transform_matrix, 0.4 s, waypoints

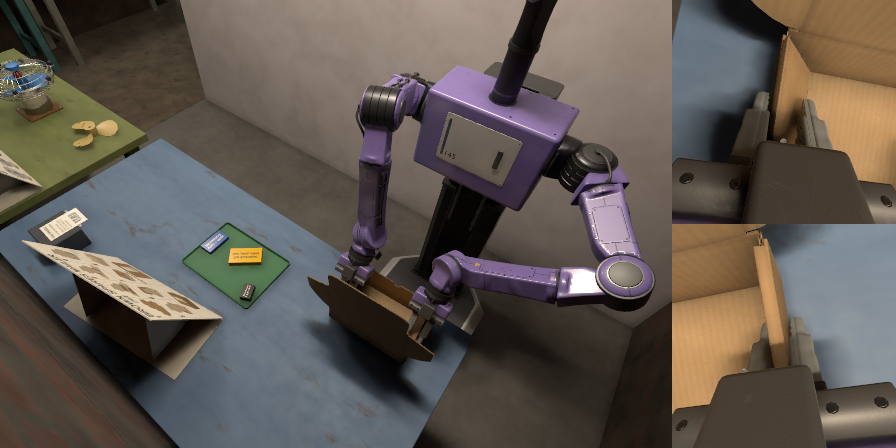R 524 -114 31, 56 3 -83, 5 -100 0, 14. L 511 108 60, 58 0 -82, 5 -100 4, 29. Base. Camera 983 193 1017, -51 -38 -77, -62 79 2
right matrix: 0.828 0.047 0.559 0.524 0.039 -0.999 0.027 -0.114 0.559 -0.001 -0.829 0.031; gripper: 0.014
left matrix: 0.814 0.053 0.579 0.511 0.066 -0.998 0.000 0.108 0.577 0.038 -0.816 0.060; gripper: 0.029
base: 0.000 0.000 0.000

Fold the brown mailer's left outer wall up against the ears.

right matrix: 0.817 0.053 0.575 0.527 0.041 -0.999 0.034 -0.113 0.576 -0.004 -0.818 0.025; gripper: 0.012
left matrix: 0.818 0.054 0.573 0.512 0.041 -0.999 0.035 0.115 0.574 -0.005 -0.819 0.032; gripper: 0.018
